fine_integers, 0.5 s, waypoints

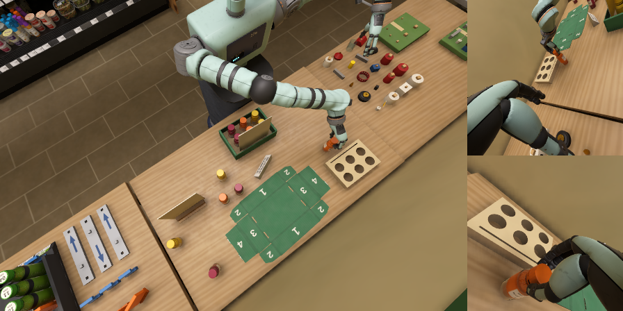R 607 106 99, 1 1 -100, 97 -26 0, 27, tips 13 18 105, 18 58 106, 4 57 106. L 373 421 242, 1 0 -100, -82 57 -1, 81, tips 13 10 103, 18 -89 104, 3 -90 105. Base. Camera 670 -405 956, -30 14 -95, 58 81 -6
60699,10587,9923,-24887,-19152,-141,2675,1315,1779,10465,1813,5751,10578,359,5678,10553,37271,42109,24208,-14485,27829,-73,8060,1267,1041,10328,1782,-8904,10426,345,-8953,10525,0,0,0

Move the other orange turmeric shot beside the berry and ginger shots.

60727,10504,9986,-24887,-19152,-144,848,1470,3628,9985,1712,4546,10205,354,5061,10362,37302,42055,24246,-14532,27829,18,8060,1267,1041,10328,1782,-8904,10426,345,-8954,10525,35,35,-5
